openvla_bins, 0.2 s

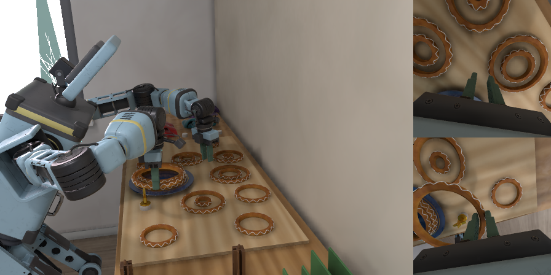R -154 142 1181, 4 95 31, 8 31 -95, 16. L 3 81 1557, 9 93 36, 67 22 -71, 24. Base. Camera 652, -4 -95 -32

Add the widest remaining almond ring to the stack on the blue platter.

129 118 162 128 116 124 26 145 135 132 130 115 123 55 128 128 128
